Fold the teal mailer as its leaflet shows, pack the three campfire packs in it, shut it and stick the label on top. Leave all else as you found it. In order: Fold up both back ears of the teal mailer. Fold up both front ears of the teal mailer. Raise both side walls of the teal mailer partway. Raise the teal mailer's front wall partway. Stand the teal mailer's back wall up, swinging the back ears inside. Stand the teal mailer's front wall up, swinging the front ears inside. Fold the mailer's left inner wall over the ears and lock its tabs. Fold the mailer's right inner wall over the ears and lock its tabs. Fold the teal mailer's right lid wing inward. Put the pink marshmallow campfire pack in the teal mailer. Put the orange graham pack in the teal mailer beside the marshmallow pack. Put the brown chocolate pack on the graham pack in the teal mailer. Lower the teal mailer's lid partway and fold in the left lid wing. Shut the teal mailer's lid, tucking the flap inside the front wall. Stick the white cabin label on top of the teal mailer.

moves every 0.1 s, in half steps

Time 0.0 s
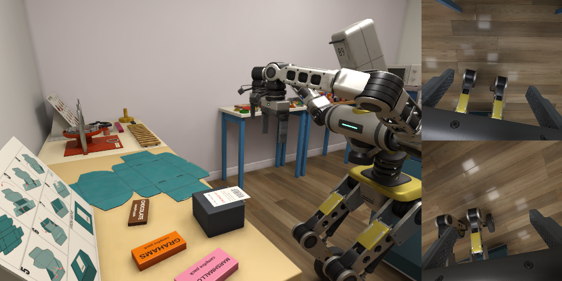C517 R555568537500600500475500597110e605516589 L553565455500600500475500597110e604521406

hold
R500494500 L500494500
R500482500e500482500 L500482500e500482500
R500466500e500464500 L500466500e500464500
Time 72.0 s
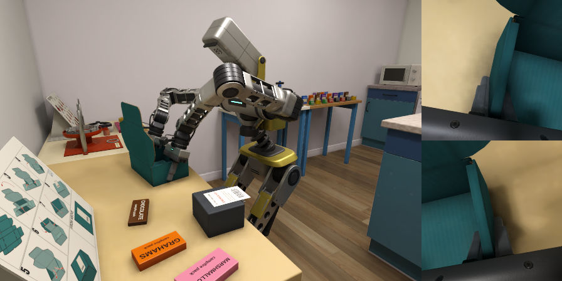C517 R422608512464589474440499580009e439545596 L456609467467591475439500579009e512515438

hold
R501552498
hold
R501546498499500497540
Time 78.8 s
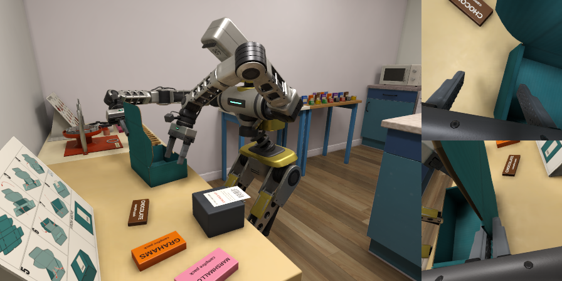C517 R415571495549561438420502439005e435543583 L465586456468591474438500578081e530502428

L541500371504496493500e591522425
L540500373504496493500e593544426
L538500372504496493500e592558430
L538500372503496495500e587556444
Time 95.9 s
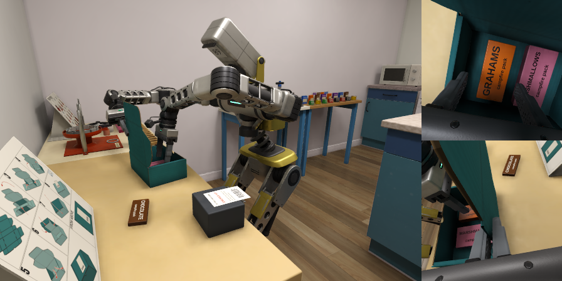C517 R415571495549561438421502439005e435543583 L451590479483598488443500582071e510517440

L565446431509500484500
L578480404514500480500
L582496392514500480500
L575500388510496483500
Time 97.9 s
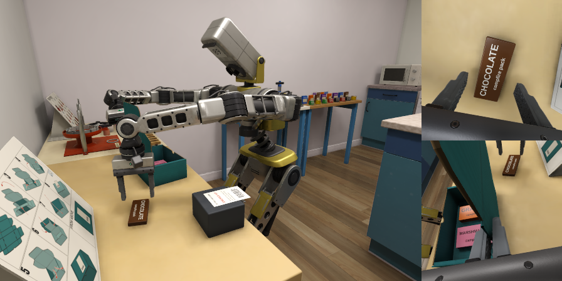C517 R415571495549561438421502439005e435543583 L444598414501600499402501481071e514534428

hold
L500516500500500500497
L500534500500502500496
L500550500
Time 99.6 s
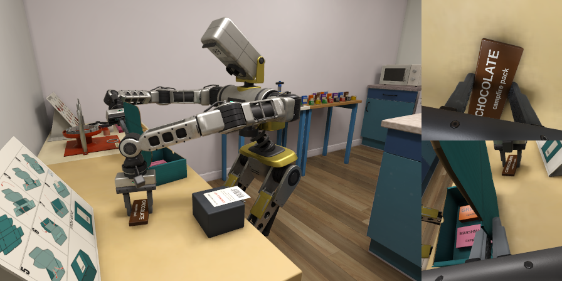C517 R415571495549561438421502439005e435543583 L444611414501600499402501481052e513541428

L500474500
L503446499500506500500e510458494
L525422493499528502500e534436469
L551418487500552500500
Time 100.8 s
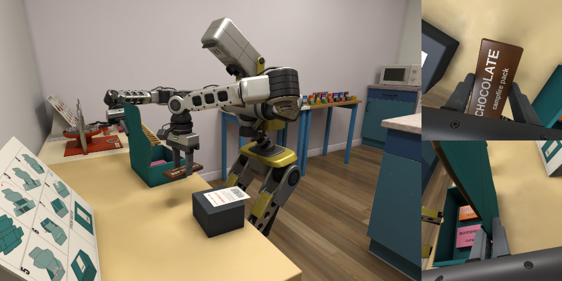C517 R415571495549561438421502439005e435543583 L476585434498600498433500574052e544517411

L465496623501522498500
L455498619501516498500e417486554
L441502612500510500500e413490564
L427504604500506500500e410502573
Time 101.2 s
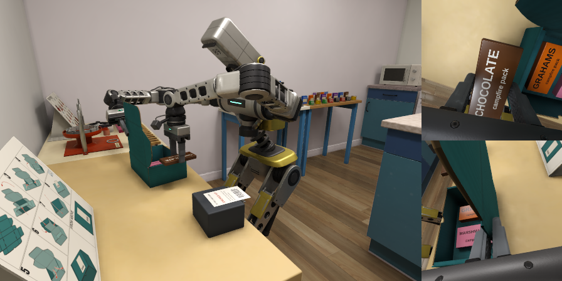C517 R415571495549561438421502439005e435543583 L467585460499600498443501582052e526515422

L420506600e412512581
L418510592
L430540563
L446572531
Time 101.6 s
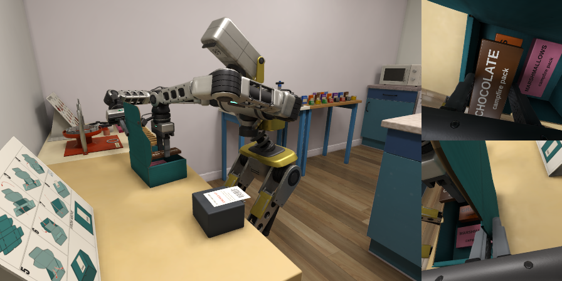C517 R415571495549561438421502439005e435543583 L451589478500600498444501583052e509520439

L468584507
L487576499
L498556496
L499534497
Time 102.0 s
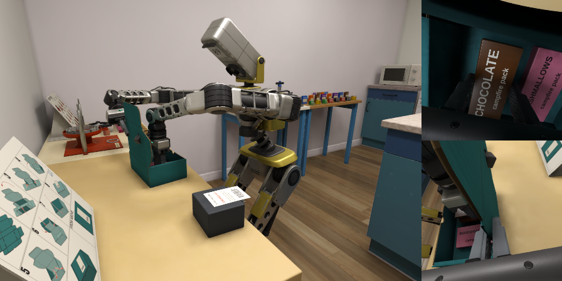C517 R415571495549561438421502439005e435543583 L447604480499600499444501583052e505529442

L499516497
L501506498500500500496
L501506498500500500509
hold
hold
hold
L500500500
hold
hold
hold
L500500500
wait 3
L500502500500500500522
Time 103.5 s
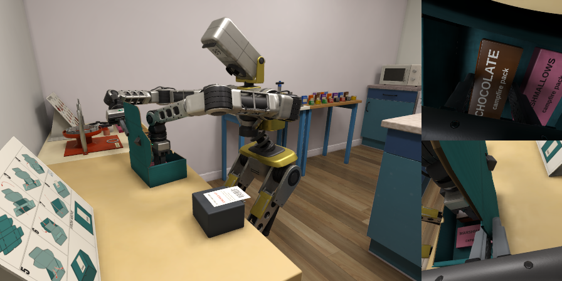C517 R415571495549561438421502439005e435543583 L447605480499600499444500583052e505530442

L501504498
L501506498
L499504497
hold
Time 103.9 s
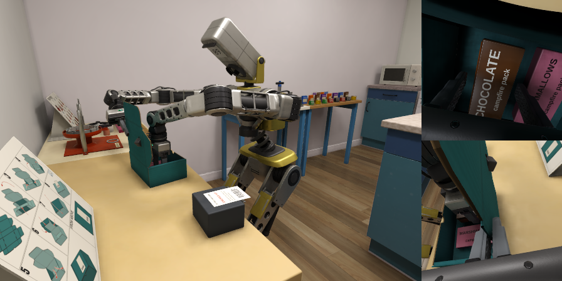C517 R415571495549561438421502439005e435543583 L447606479499600499444500583074e505530442

hold
L502490501
L505458503
L511424504502496501500
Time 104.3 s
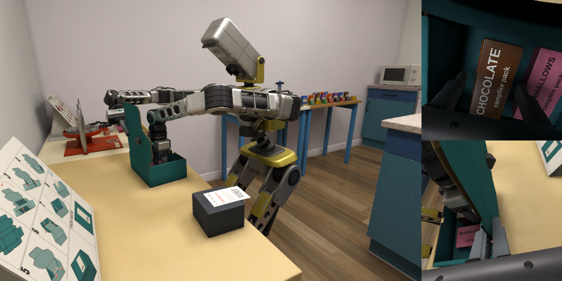C517 R415571495549561438421502439005e435543583 L447603480499600499444500583074e505528441

L520408493508482502500
L527410476519464504500
L529438457529444505500
L528466442535432506500e579490414
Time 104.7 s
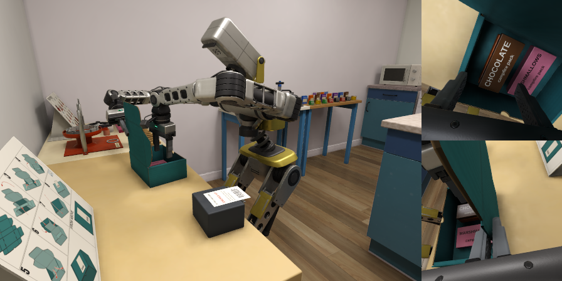C517 R415571495549561438421502439005e435543583 L452585475494599510425489566074e515520430

L528482435537426507500
L527482432537426507500
L527484432537426507500
L525484431536426509500
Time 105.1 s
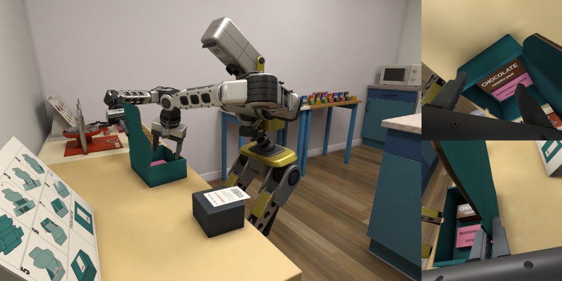C517 R415571495549561438421502439005e435543583 L458581461477593530405473512074e535521413

L526482430536426509500e605510454
L523480428537426507500e603508464
L517480429537426507500
L507482431536426509500
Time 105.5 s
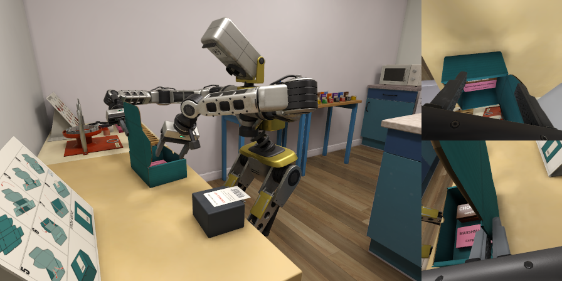C517 R415571495549561438421502439005e435543583 L463577446453581534416471453074e557524405

L485482434536426509500
L461482439537426507500
L442482444537426507500e490482506
L435484449535430508500e471470511
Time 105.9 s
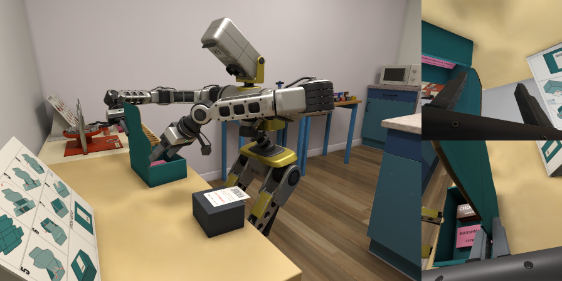C517 R415571495549561438421502439005e435543583 L458573434434571525450484415074e563523404

L439484458530440508500
L454490472524454507500
L477494501512474502500
L499498527504490500500
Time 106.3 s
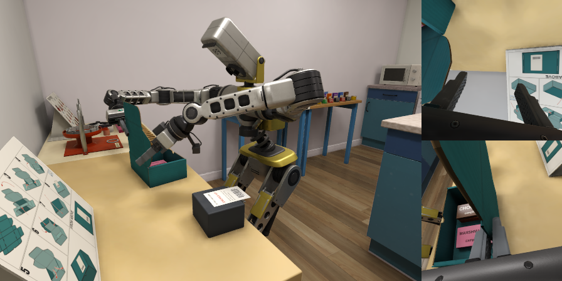C517 R415571495549561438421502439005e435543583 L447571427423564510488502401074e557518407

L520500546
L534500554
L533500563
L521502569500506500500e495490504
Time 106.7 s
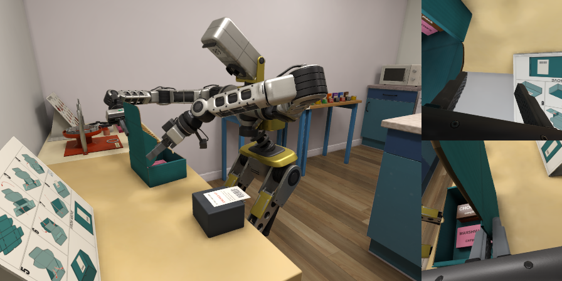C517 R415571495549561438421502439005e435543583 L453570437423564509489501401073e560516407

L498506568501524498500
L481508563501542498500
L469508554500546500500
R503504499501500503500 L468504544501542503500
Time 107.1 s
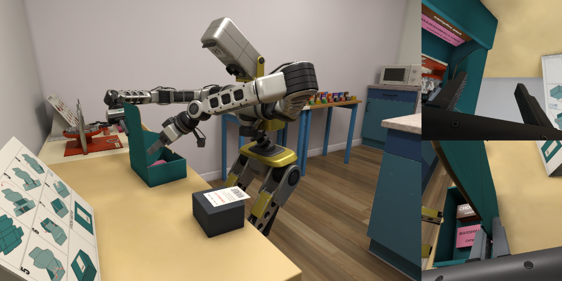C517 R415571495549561438421502439005e435543583 L450571451428564527466502406074e553515409

R508504502495500509500 L481502530495532509500
R513506505490500517500 L495504520488524516500
R519508511485500526500 L505506519483522522500
R523510513481500530500 L509508521478522527500
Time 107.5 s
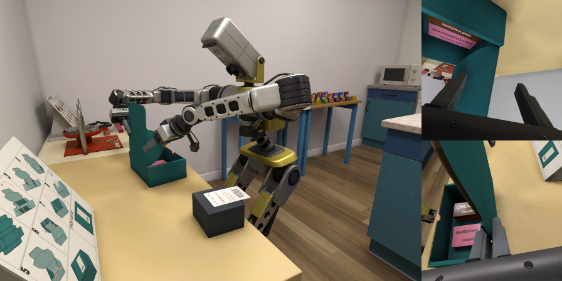C517 R417571496542561433421489440005e437544590 L448572456429559538447491416074e551522407

R523512516479500534500 L512510519474520529500
R523514516479500534500 L514512520473520531500e514520492
R522518515479500534500 L512514519472520530500
R520520514479500534500 L512516519472518530500
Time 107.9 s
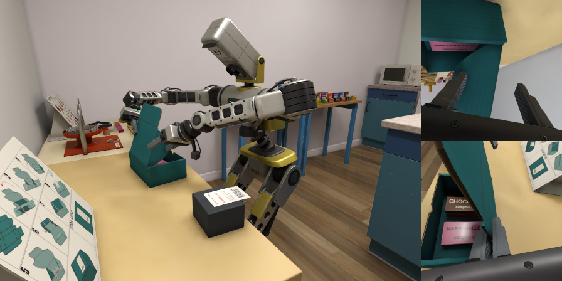C517 R422572499528558423427461444005e443546604 L451574460423550539440463429074e554526405

R520522514479500534500 L511516518470516529500
R518524513480502532500 L510518515469516526500
R515522511485502526500 L506514513475514520500
R509518508490500517500 L506510510482510515500
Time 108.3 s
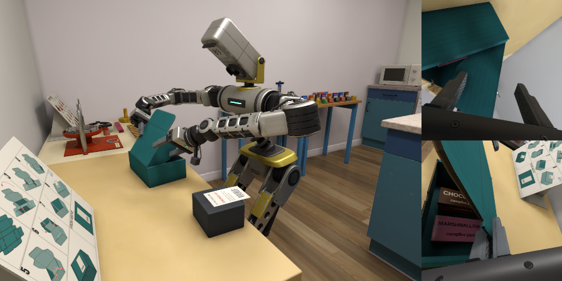C517 R426575502516551415438439452005e449548614 L454577463418544538442440445074e557538403

R504512505498500508500 L502506504491504508500
hold
hold
L501498498499500497500
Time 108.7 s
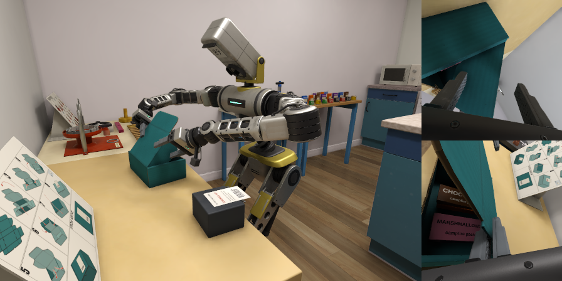C517 R427576502513549414441433454005e450548615 L454578464417542538444434450074e557540403

L510486483496496486500
L522470469492494473500e512396511
L522456464490490465500e510382522
L513452473488490461500e500404525
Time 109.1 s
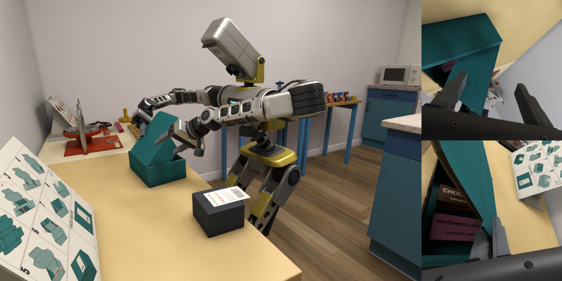C517 R427576502513549414441434454005e450548615 L458573459424556532436441451074e559523405

L509450484487490458500e484438523
L504446493488490456500e467454525
L491430508485488445500e429436547
L475418532483486437500e392418581
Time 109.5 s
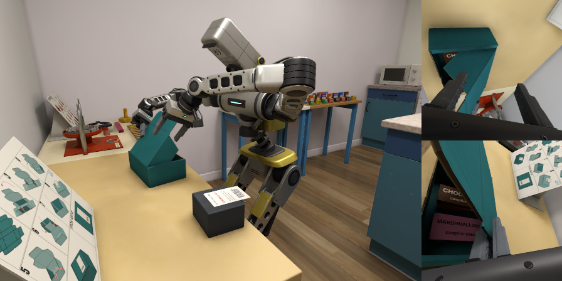C517 R427576502513549414441434454005e450548615 L458560457445581520423460450074e551509412

L463430562481486436500
L455460580482488442500
L448488592485488453500
L446506596488490461500
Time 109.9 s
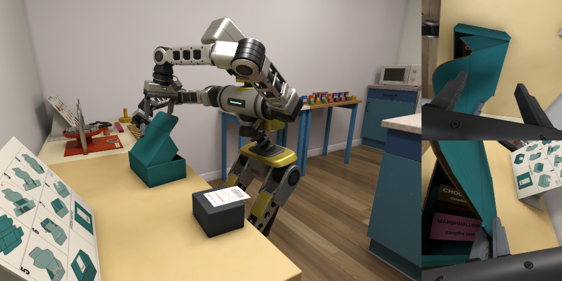C517 R427576502513549414441434454005e450548615 L449550473483598505417488446074e523499437

L451512587489492466500
L461514572491494474500
L489524547495496488500
L516534528
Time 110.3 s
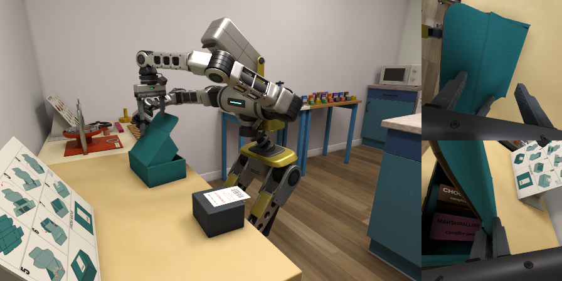C517 R427576502513549414442434454005e450548615 L442553489502600499418501443074e507505460

L527542518
L527548518e509494480
L523556516e504500484
L515558511499502502500e500504488
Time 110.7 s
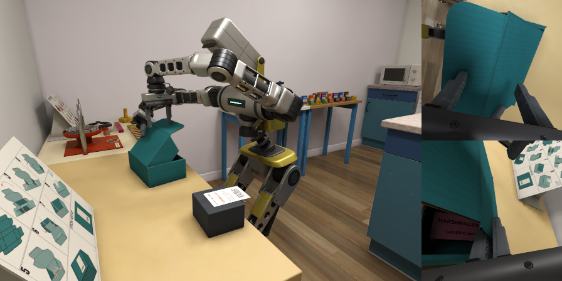C517 R427577503513549414443432454005e450548615 L447561492501600499418500442073e509504456

R497502498 L497560498490502513500
L480556486483500522500
L472542480483500522500
L472526480487502518500
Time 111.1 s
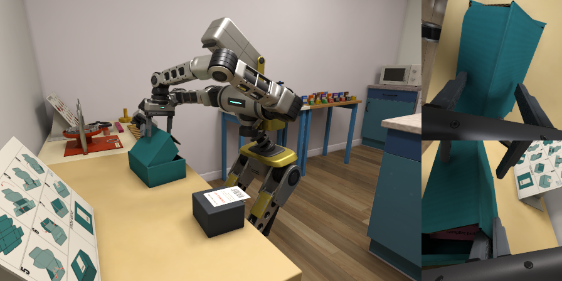C517 R427577502513549414442433453005e450548615 L445572490489599490419485443074e509504455

L482514487
L490506494497500505500
hold
hold
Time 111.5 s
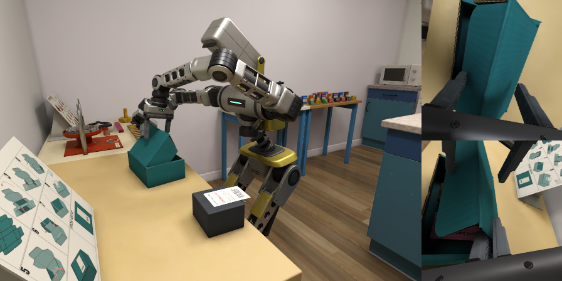C517 R427577502512549414442433454005e450548615 L443574489485598488419481444074e509504455

L505504503498500503476
L512506507495500504500
L510506506
hold
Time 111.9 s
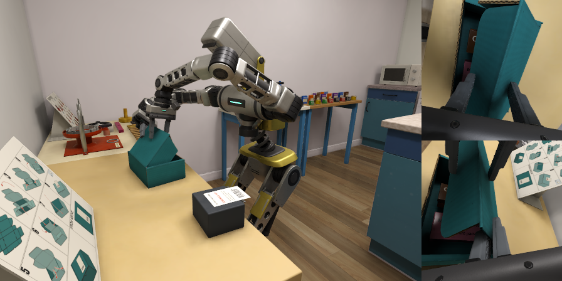C517 R427577502512549414442433454005e450548615 L445574490483598486420478444050e510502456

hold
hold
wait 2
R496504502496508495540
R495506504488514493540
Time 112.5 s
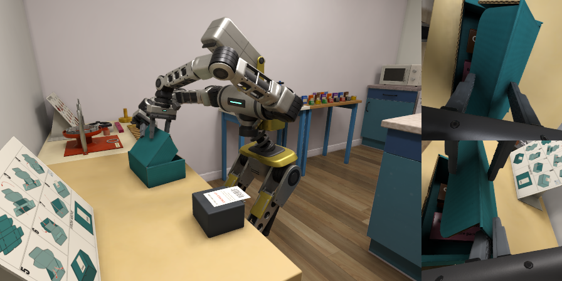C517 R427577502511548413441432456007e451548616 L445574490483597486420478444050e510502456

R493506505488516493540
R495502502489514496532
hold
R497502505
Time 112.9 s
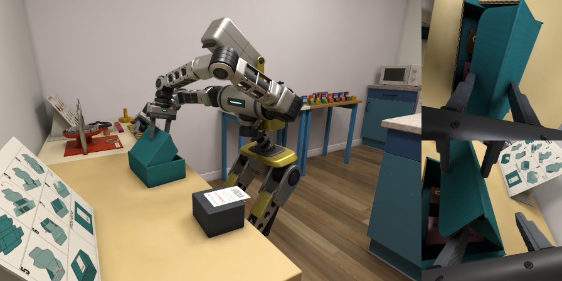C517 R426578503505541409435432466070e453548619 L445574490483597486420478444050e510502456

R492504523
R485508547
R475498564503494502500
R467482571509490505500
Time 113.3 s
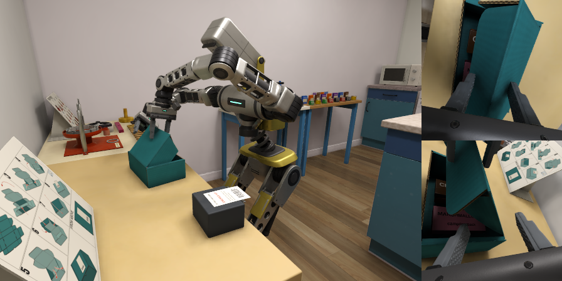C517 R424579510505541409435432466070e457546623 L445574490483597486420478444050e510502456

R455466559507490504500
R447458541503494502500
R449460524
R463470513
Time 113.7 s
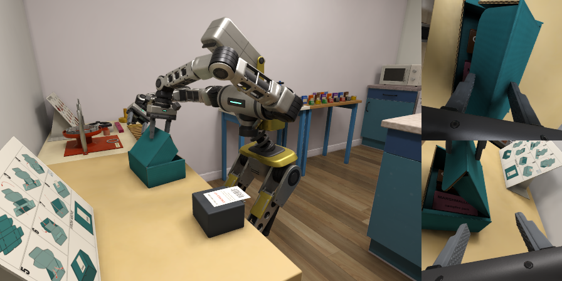C517 R413570522509544411439432460070e457545623 L445574490483597486420478444050e510502456

R481486505
R493494501
hold
hold
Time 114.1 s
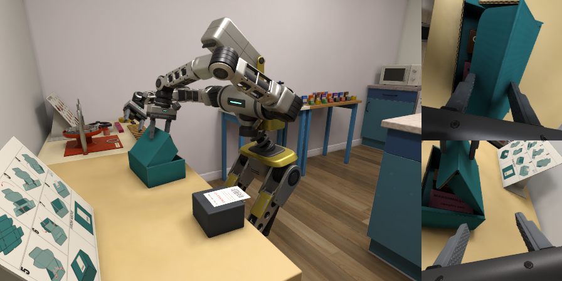C517 R410568522509545411439432460070e456545622 L445574490483597486420478444050e510502456

hold
hold
hold
R502500501
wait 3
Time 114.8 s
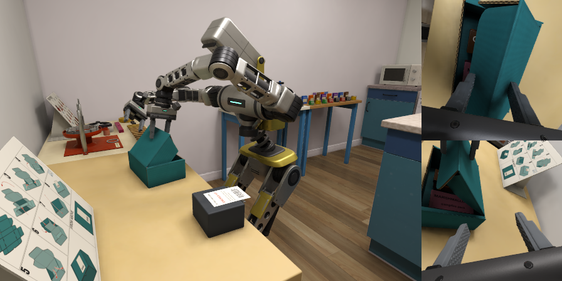C517 R410568522509545411439432460070e456545622 L445574490483597486420478444050e510502456

L503510502496500507500
L506518506492500514500
L509528508487500518500
L512534507484498523500
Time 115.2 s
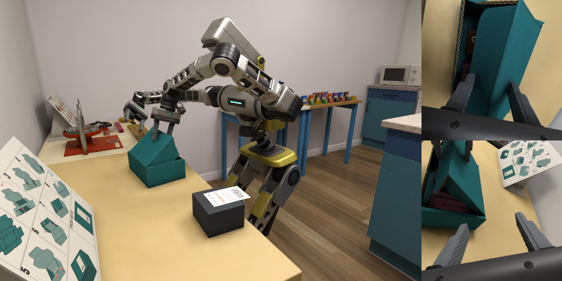C517 R410568522509545411439432460070e456545622 L447578492472594479423465446050e511500458

L512538507482500527500e505482532
L510538506483500525500e497494530
L509532505486500520500e493502524
L506522501489500515500e495504518
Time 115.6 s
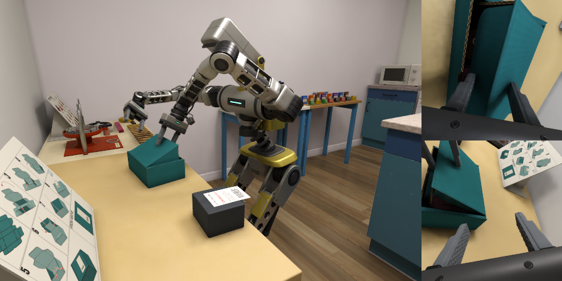C517 R410568522509545411439432460070e456545622 L449585493456584469431446452050e511497465

L504512500495500509500e495504509
R500498500
L500502500
hold
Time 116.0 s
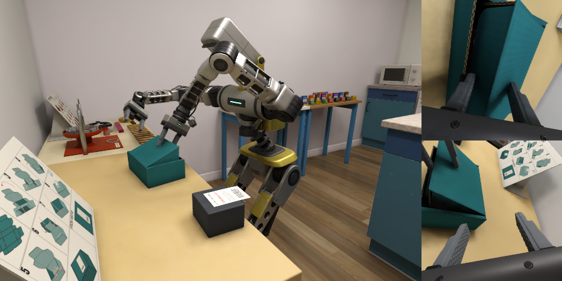C517 R410568522509545411439432460070e456545622 L449586493454583468432444452050e511498466

hold
L504506505509500484506e490526465
L509512508520498468500
L512514507528498458500
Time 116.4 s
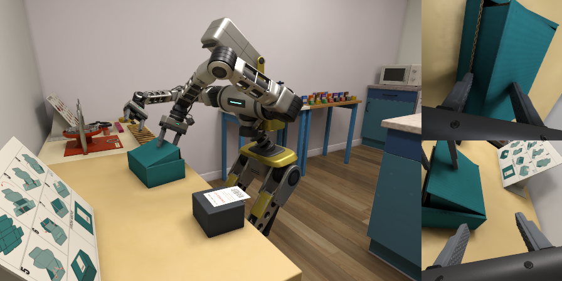C517 R410568522509545411439432460070e456545622 L451587494467591475426459447056e509502460

L510514506530500455500
L509516505531500453500
L507518504533500454500
L505520503526500462500
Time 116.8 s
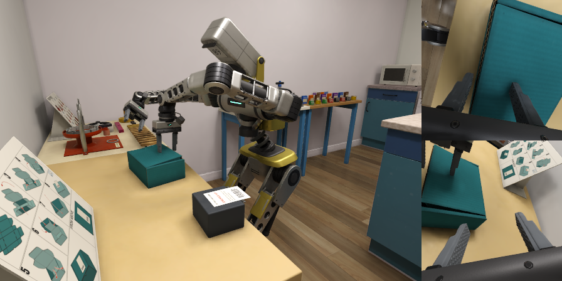C517 R410568522509545411439432460070e456545622 L452590495498600497419497442056e506514451

L502520501519502474500
L501512503511502485500
hold
L501506503501500498500
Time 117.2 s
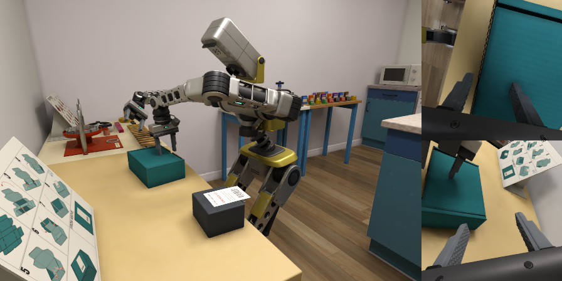C517 R410568522509545411439432460070e456545622 L452592495507600503419507442056e504520450

hold
L502500501501500498486
L505468496500502500500
L512436484501502503500
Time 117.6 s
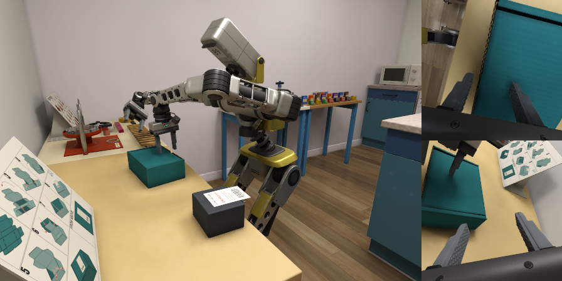C517 R410568522509545411439432460070e456545622 L453587494506600502418507443056e504518450

L532434447502504513500
L556456412502508522500
L570472393500510528500
L572480389500510528500
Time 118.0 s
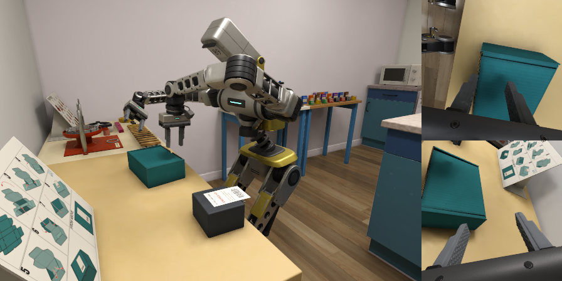C517 R410568522509544411439432460070e456545622 L465578476490599503415493448042e521509431

L571482391500510528500
L574484390501510526500e645508410
L574482390501510526500e658522424
L574482390500510528500e666544438
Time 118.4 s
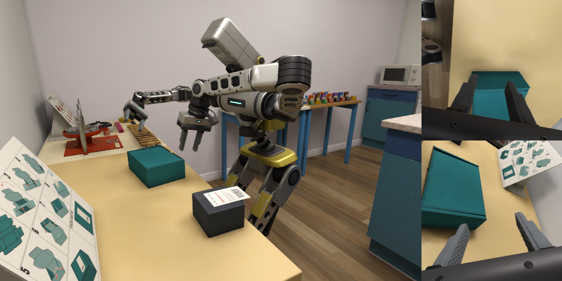C517 R410568522509544411439432460070e456545622 L480574453469595506415475454042e552511411

L575486393500510528500e673566455
L580492396500510528500e678580479
L584508412500510528500e677592504
L589524433500510528500
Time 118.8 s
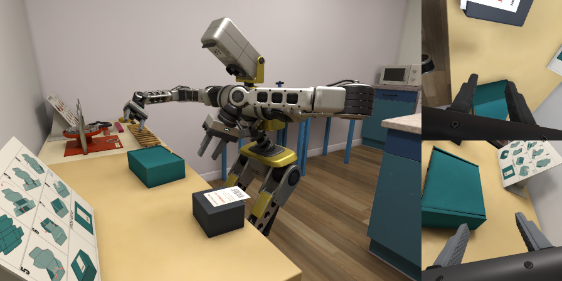C517 R410568522509544411439432460070e456545622 L498574433450586509419457460042e590527406

L590534447500510528500
L589536452500510528500
L592538451500510528500e628604607
L601540447499510530500e612588630
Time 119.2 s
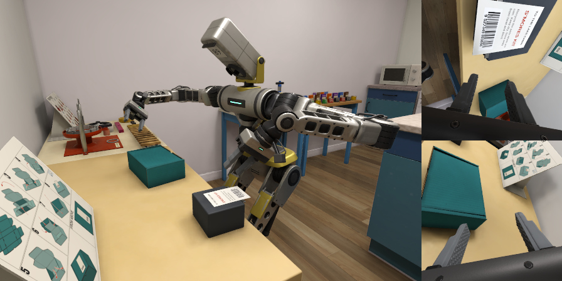C517 R410568522509544411439432460070e456545622 L517582422434574514427441466042e620553422

L601540447500510528500e587570627
L581532459501510523500e549556597
L552522472500508516500
L524510486
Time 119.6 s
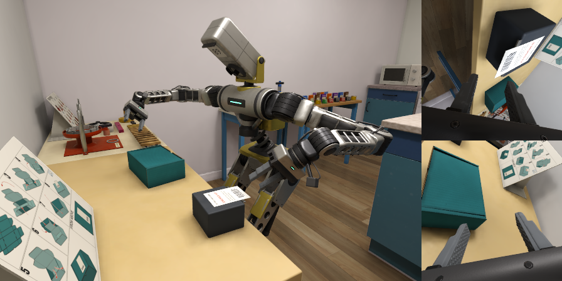C517 R410568522509545411439432460070e456545622 L532588415424562519435430470042e633565443

L506504497499500502500
L500500500
hold
hold
L488508493
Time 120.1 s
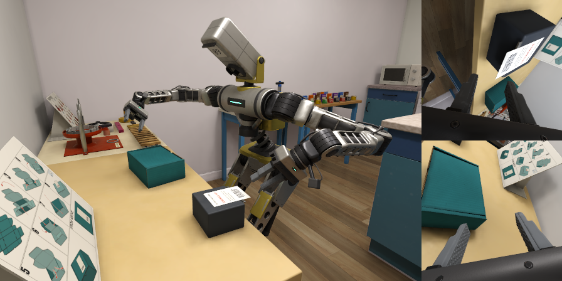C517 R410568522509545411439432460070e456545622 L533588414424562518436430470042e633565445

L473516487
L460516482
L455510479
L460504482
